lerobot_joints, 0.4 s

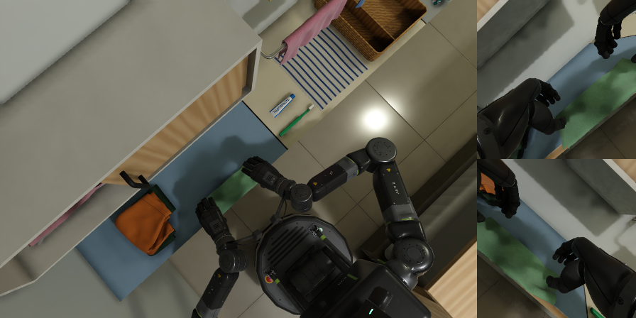R joints 71 38 -74 122 15 -75 69, 537 -67 63, 39 8 -92, 90 21 39, 38, tips 15 20 125, 21 73 125, 4 74 126, -13 74 121, -28 76 109. L joints 57 42 -57 124 15 -73 57, 539 113 62, 39 -8 -92, -90 19 -39, 38, tips 15 -20 124, 21 -73 125, 4 -74 125, -13 -74 122, -27 -76 110. Torso joints 186. Base. Camera 507 26 1179, 9 -8 -99, -67 -74 0
{"right_j1.pos": 70.8, "right_j2.pos": 38.0, "right_j3.pos": -73.5, "right_j4.pos": 122.2, "right_j5.pos": 14.8, "right_j6.pos": -75.3, "right_j7.pos": 68.8, "right_grip.pos": 40, "right_thumb_x.pos": 15.2, "right_thumb_y.pos": 20.2, "right_thumb_z.pos": 124.5, "right_index_x.pos": 21.3, "right_index_y.pos": 73.4, "right_index_z.pos": 125.3, "right_middle_x.pos": 4.0, "right_middle_y.pos": 73.9, "right_middle_z.pos": 125.5, "right_ring_x.pos": -12.8, "right_ring_y.pos": 74.5, "right_ring_z.pos": 121.5, "right_little_x.pos": -28.0, "right_little_y.pos": 75.7, "right_little_z.pos": 109.4, "left_j1.pos": 57.0, "left_j2.pos": 41.6, "left_j3.pos": -56.8, "left_j4.pos": 124.2, "left_j5.pos": 15.2, "left_j6.pos": -73.4, "left_j7.pos": 56.9, "left_grip.pos": 40, "left_thumb_x.pos": 14.5, "left_thumb_y.pos": -20.4, "left_thumb_z.pos": 124.2, "left_index_x.pos": 21.1, "left_index_y.pos": -73.3, "left_index_z.pos": 125.3, "left_middle_x.pos": 3.7, "left_middle_y.pos": -73.6, "left_middle_z.pos": 125.4, "left_ring_x.pos": -13.0, "left_ring_y.pos": -73.7, "left_ring_z.pos": 121.6, "left_little_x.pos": -27.3, "left_little_y.pos": -76.3, "left_little_z.pos": 109.5, "t1.pos": 186.5, "forward.pos": 0.0, "left.pos": 0.0, "turn_left.pos": 0.0}

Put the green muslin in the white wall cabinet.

{"right_j1.pos": 60.5, "right_j2.pos": 41.6, "right_j3.pos": -77.9, "right_j4.pos": 130.7, "right_j5.pos": -10.4, "right_j6.pos": -73.7, "right_j7.pos": 77.2, "right_grip.pos": 45, "right_thumb_x.pos": 15.0, "right_thumb_y.pos": 17.5, "right_thumb_z.pos": 124.5, "right_index_x.pos": 21.3, "right_index_y.pos": 76.3, "right_index_z.pos": 125.3, "right_middle_x.pos": 4.0, "right_middle_y.pos": 75.5, "right_middle_z.pos": 125.5, "right_ring_x.pos": -12.8, "right_ring_y.pos": 76.5, "right_ring_z.pos": 121.5, "right_little_x.pos": -27.6, "right_little_y.pos": 78.8, "right_little_z.pos": 109.5, "left_j1.pos": 44.4, "left_j2.pos": 46.2, "left_j3.pos": -59.6, "left_j4.pos": 132.5, "left_j5.pos": -9.6, "left_j6.pos": -66.3, "left_j7.pos": 66.6, "left_grip.pos": 44, "left_thumb_x.pos": 14.9, "left_thumb_y.pos": -17.7, "left_thumb_z.pos": 124.2, "left_index_x.pos": 21.1, "left_index_y.pos": -76.3, "left_index_z.pos": 125.3, "left_middle_x.pos": 3.7, "left_middle_y.pos": -75.6, "left_middle_z.pos": 125.4, "left_ring_x.pos": -13.0, "left_ring_y.pos": -76.8, "left_ring_z.pos": 121.6, "left_little_x.pos": -27.3, "left_little_y.pos": -78.1, "left_little_z.pos": 109.5, "t1.pos": 185.9, "forward.pos": 0.0, "left.pos": 0.2, "turn_left.pos": 0.0}
